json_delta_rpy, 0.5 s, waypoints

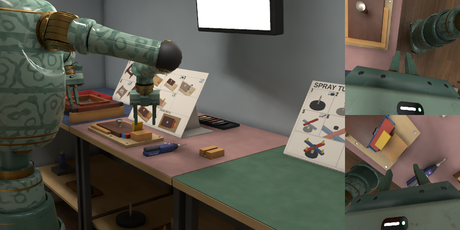R 408 -247 103, 10 8 -99, 65 -76 0, 57. L 375 129 135, -11 -36 -93, -95 32 -1, 15. Base. Camera -733 -1250 486, 77 59 -23, 61 -79 1

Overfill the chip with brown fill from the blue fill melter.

{"right": {"position": {"x": -28.6, "y": -60.1, "z": -13.9}, "rotation": {"roll": 7.0, "pitch": -8.7, "yaw": -38.6}}, "left": {"position": {"x": 0.0, "y": -0.1, "z": 0.0}}, "base": {"forward": 0.0, "left": 0.1, "turn_left": 0.0}}
